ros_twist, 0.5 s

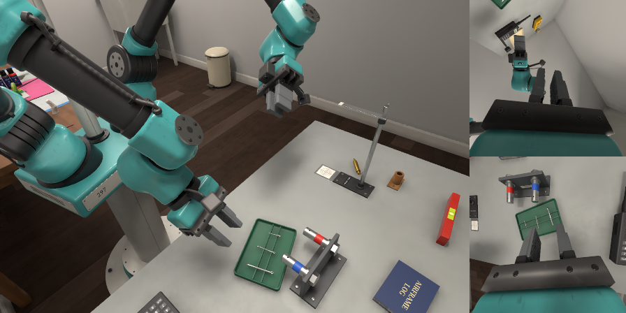R 613 -211 130, 65 9 -76, -7 -98 -17, 30. L 624 26 265, 32 -90 -30, 69 1 73, 14. Camera 788 -456 563, -38 66 -65, 89 45 -7

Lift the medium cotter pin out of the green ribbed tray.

right_twist: {linear: {x: 0.050, y: 0.115, z: -0.111}, angular: {x: -0.30, y: 0.00, z: 0.18}}
right_gripper: {position: 0.030}
left_twist: {linear: {x: 0.066, y: -0.133, z: -0.009}, angular: {x: 0.54, y: -0.75, z: -1.04}}
left_gripper: {position: 0.014}
